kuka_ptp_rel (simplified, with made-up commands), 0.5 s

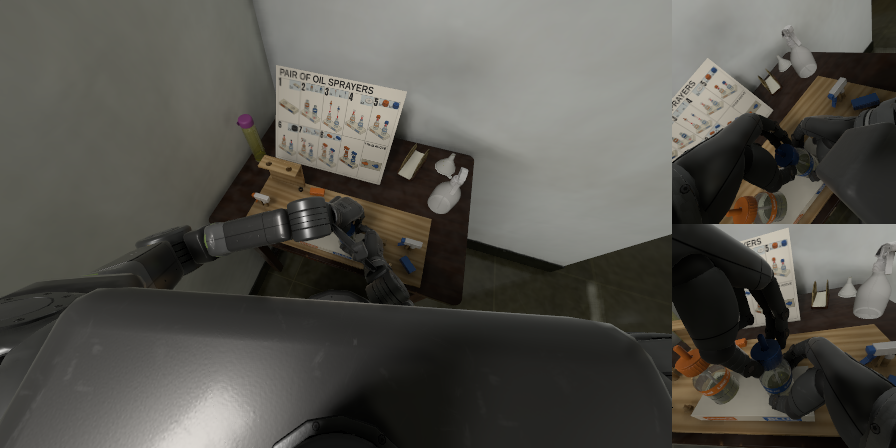R joints -23 12 -35 119 -32 -41 95, 308 -18 811, 37 64 -67, 87 -50 0, 39, tips 15 18 125, 24 73 126, 7 72 126, -11 43 56, -22 42 51. L joints 33 26 -69 127 17 -83 44, 308 -12 881, 0 -1 -100, -81 59 -1, 27, tips 15 -26 124, 24 -68 125, 6 -68 124, -10 -40 60, -21 -40 54. Torso joints 356. Base. Head 4 64. Camera 54 4 1427, 44 3 -90, 6 -100 0

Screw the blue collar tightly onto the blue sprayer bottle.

R: PTP_REL {A1 -0.04, A2 0.03, A3 -0.02, A4 0.16, A5 0.00, A6 -0.08, A7 -0.03}
R: GRIP(24.7)
L: PTP_REL {A1 18.57, A2 3.92, A3 -8.64, A4 -15.14, A5 53.20, A6 18.80, A7 -65.61}
L: GRIP(13.5)
L: SET_thumb({thumb_x -1.8, thumb_y 11.6, thumb_z 4.1})
L: SET_index({index_x 0.6, index_y -4.8, index_z 1.1})
L: SET_middle({middle_x -0.7, middle_y -4.6, middle_z 1.4})
L: SET_ring({ring_x -0.9, ring_y -1.6, ring_z -2.0})
L: SET_little({little_x -0.4, little_y -1.5, little_z -2.7})
